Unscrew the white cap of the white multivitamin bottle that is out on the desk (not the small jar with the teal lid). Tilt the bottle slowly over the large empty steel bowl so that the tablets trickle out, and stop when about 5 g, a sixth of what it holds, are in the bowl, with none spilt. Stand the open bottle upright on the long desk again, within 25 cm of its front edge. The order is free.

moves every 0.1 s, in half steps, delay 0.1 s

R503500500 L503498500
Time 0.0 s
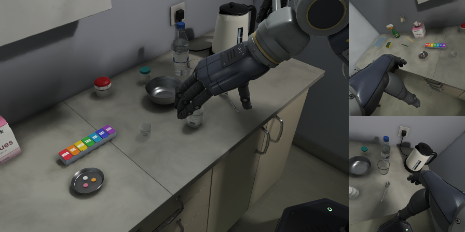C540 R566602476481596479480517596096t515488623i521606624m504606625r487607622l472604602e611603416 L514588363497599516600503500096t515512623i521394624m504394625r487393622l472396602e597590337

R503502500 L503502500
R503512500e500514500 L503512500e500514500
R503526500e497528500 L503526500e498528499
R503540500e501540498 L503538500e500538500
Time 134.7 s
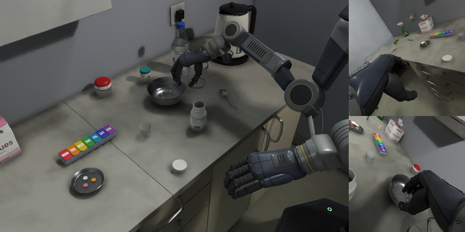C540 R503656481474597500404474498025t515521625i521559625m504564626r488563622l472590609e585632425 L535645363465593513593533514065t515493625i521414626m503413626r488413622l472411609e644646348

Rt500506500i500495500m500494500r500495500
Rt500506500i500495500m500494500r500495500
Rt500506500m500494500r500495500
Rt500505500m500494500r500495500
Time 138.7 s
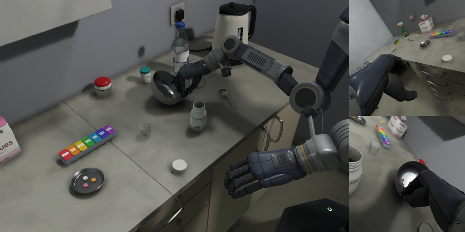C540 R503669481474597500404474498000t514542624i521550625m504550625r488551622l472590609e590635427 L535645363465593513593533514065t515493625i521414626m503413626r488413622l472411609e644646348

Rt501503499
Rt501505498i500499499m500499499
Rt503517493i499493496m500496498
Rt503519492i499491496l501500500
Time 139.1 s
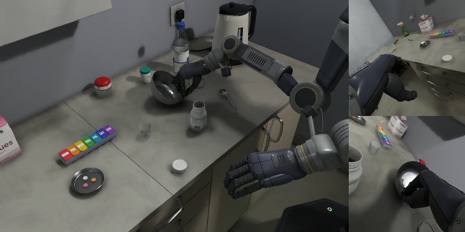C540 R503669481474597500404474498000t514541624i521549625m504550624r488551622l472590609e590635427 L535645363465593513593533514065t515493625i521414626m503413626r488413622l472411609e644646348

Rt504520492i498490495m501495498
Rt504520492
Rt504515495i499492497r500498500
Rt505516494i500492497m500496498r499500500
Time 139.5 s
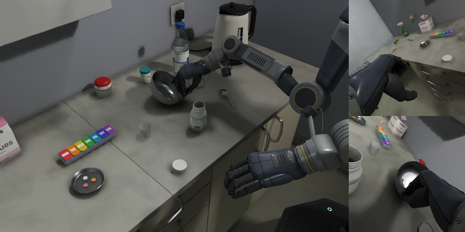C540 R503669481474597500404474498000t512543623i520548625m504550625r488551622l473590609e590635427 L535645363465593513593533514065t515493625i521414626m503413626r488413622l472411609e644646348

Rt504511496m500493498r500496500
R500498500t503505499i499494498m500495499l500501500
R497494500t502502500i499497499m500498499r500499500
R497492500t502501500i499499500m500500499r500503500
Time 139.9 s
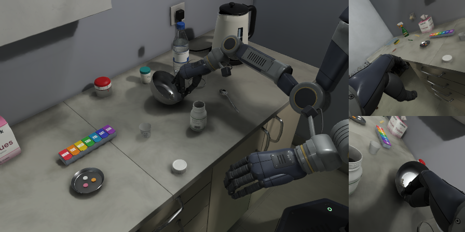C540 R503669481474597500404474498000t513544623i521549625m504549626r488548622l473590609e590635427 L535645363465593513593533514065t515493625i521414626m503413626r488413622l472411609e644646348

R494490500t502501500i499500500m500501499
R493488502t502503499i500498499m500500499
R490488502t503506498i500494498m500495499r500497500
R490488502
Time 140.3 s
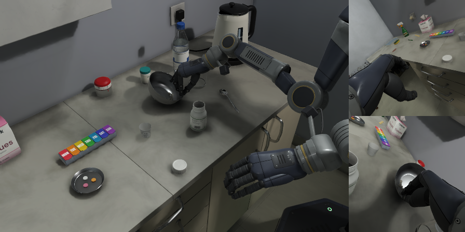C540 R501667481474597500404474498000t513542624i521551626m504550625r488550622l473590609e588634427 L535645363465593513593533514065t515493625i521414626m503413626r488413622l472411609e644646348

R492488501i499496498m501498499r500501500
R490490502t502499500i499500499m501501499
R489492501e480488499
R489492501t502501499i500501500
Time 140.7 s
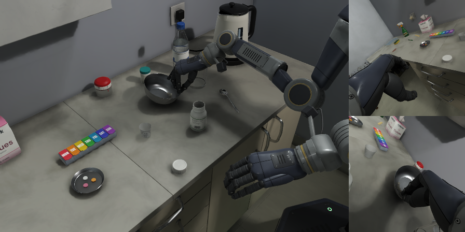C540 R499664482474597500404474498000t513542624i521549625m504550625r488549622l473589609e585633428 L535645363465593513593533514065t515493625i521414626m503413626r488413622l472411609e644646348

R489490501t502504499i501500500m500499500
R489490504
R493490502i500501500
R497488500t501503499i500501500
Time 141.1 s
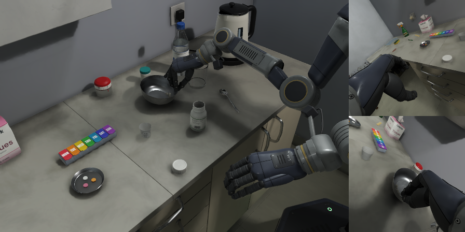C540 R496663483474597500403474498000t513541624i522548625m504550626r488550622l473589609e582631428 L535645362465593513593533514065t515493625i521414626m503413626r488413622l472411609e644646348

R500486500t502506498i499497499m500494499r500496500
R503486500t502505498i500499499m500499499r500501500
R503490500t502506498
R501494498
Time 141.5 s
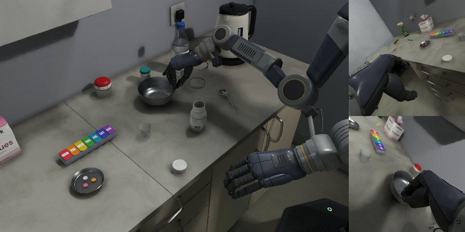C540 R495660483474597500404474498000t513541624i521548625m504549626r488549622l473589609e581630428 L535645363465593513593533514065t515493625i521414626m503413626r488413622l472411609e644646348

R503496500t503512496i499496498m500497498
Rt503513496
Rt503511496i499497498
Rt502502500i500502501m501499500
R501498498t502501500m501500500
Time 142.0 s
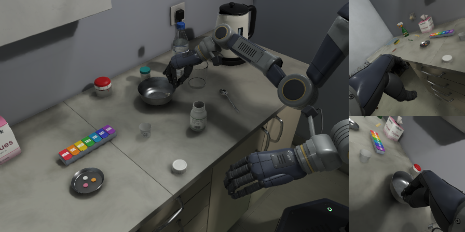C540 R496660483474597500404474498000t512543623i521548625m503550625r488551622l473589609e581630428 L535645363465593513593533514065t515493625i521414626m503413626r488413622l472411609e644646348

hold
Rt502502499m500499499
hold
Ri500499499m500498499
R503496500t501499500i501502500m500501500r499502500l500499500
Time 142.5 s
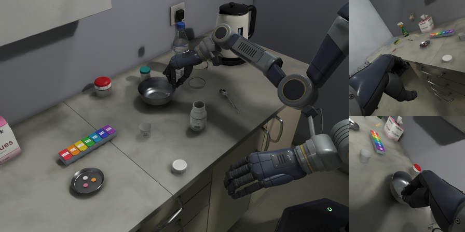C540 R495660483474597500404474498000t513542623i521550626m504551625r488551622l473589609e581630428 L535645363465593513593533514065t515493625i521414626m503413626r488413622l472411609e644646348

Rt501490501i501511501m500509500r500507500l499496501
R503494500t501482501i501520502m500518501r499518500l501489501
Rt501481500i500519500m500520500r499519500l501490500
R501496498i499516499m500513500r500514500l501491498
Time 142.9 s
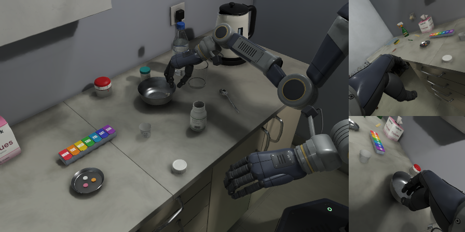C540 R496659483474597500404474498018t514530625i522563627m504563626r487563622l473580611e581630428 L535645363465593513593533514065t515493625i521414626m503413626r488413622l472411609e644646348

Ri499507499
Rl499499499
Rt501500501r500501500
hold
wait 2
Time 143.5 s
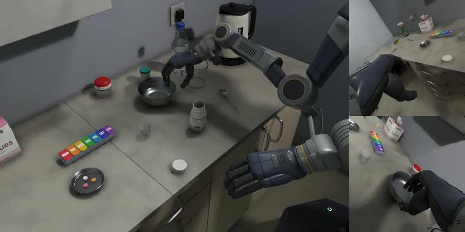C540 R496659483474597500404474498037t515521625i521573626m504572625r487573622l472574609e581630428 L535645363465593513593533514065t515493625i521414626m503413626r488413622l472411609e644646348

R503500500
R501504498
R501512498
R503518497
R501524498
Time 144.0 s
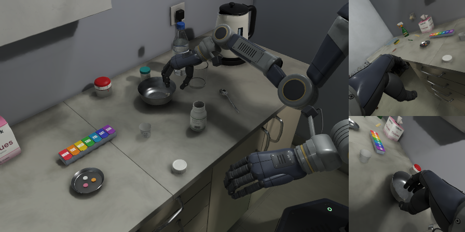C540 R495660482474597500404474498036t515521625i521573626m504572625r487573622l472574609e581630428 L535645363465593513593533514065t515493625i521414626m503413626r488413622l472411609e644646348

R498528499
R498526499
R498520499
R500514500
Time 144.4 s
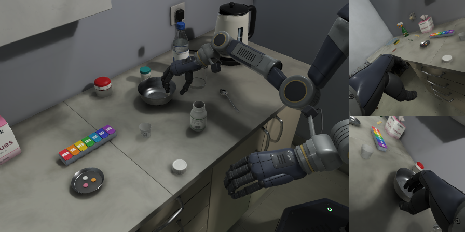C540 R495666482474597500404474498036t515521625i521573626m504572625r487573622l472574609e583632428 L535645363465593513593533514065t515493625i521414626m503413626r488413622l472411609e644646348

R500508500
hold
hold
hold
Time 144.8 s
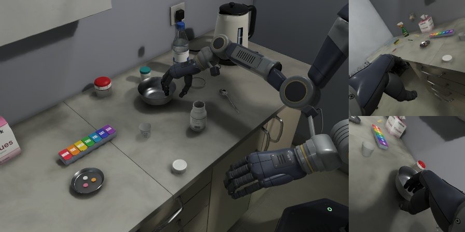C540 R494669482474597500404474498036t515521625i521573626m504572625r487573622l472574609e583632429 L535645363465593513593533514065t515493625i521414626m503413626r488413622l472411609e644646348

Rt500506500i500493500m500495500r500495500l500495500
hold
Rt500506500i500493500m500495500r500495500l500495500
Rt500506500i500493500m500495500r500495500l501495500
Rt500505500i500493500m500495500r500495500l501495500
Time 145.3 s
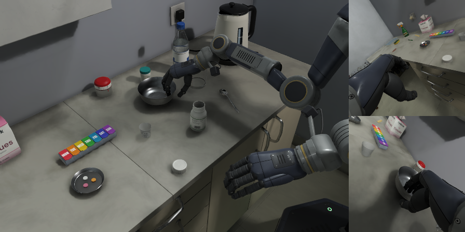C540 R494669482474597500404474498024t515527625i521565626m504567625r487567622l472569609e583632429 L535645363465593513593533514065t515493625i521414626m503413626r488413622l472411609e644646348

Rt500505500i500493500m500495500r500495500l500495500
Rt500505500i500493500m500494500r500494500l500495500
Rt500506500m500494500r500495500l500495500
Rt500506500i500499499m500494500r500494500l500495500
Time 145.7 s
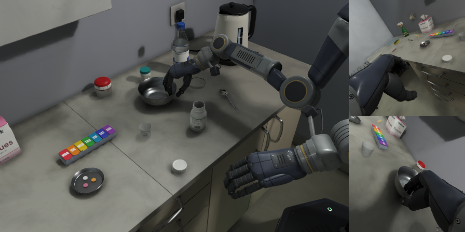C540 R494669482474597500404474498010t515534625i521558626m504560626r487561622l472563609e583632429 L535645363465593513593533514065t515493625i521414626m503413626r488413622l472411609e644646348

Rt500506500m500494500r500494500l500495500
Rt500506499m500494499r500494500l500495500
Rt500503499i500497500m500499500r500494500l500493500
Rt500507497i499494499m500500499l500499500
